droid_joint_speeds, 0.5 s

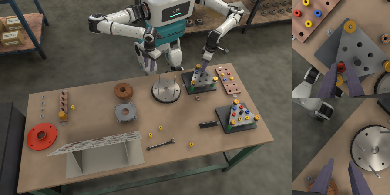R joints 138 66 -125 122 -70 89 122, 359 -300 163, 0 0 -100, 95 31 0, 37. L joints 93 15 -84 82 -88 97 -77, 488 35 120, 0 0 -100, 59 -81 0, 20. Torso joints 300. Base. Camera 1119 -705 1157, -48 24 -84, 45 89 0

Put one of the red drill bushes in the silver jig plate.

[0.00, 0.00, 0.00, 0.00, 0.00, 0.00, 0.00, 0.71, -0.03, 0.01, -0.02, 0.01, -0.03, -0.03, 0.00, 1.00, 0.000, 0.000, 0.000, 0.000]
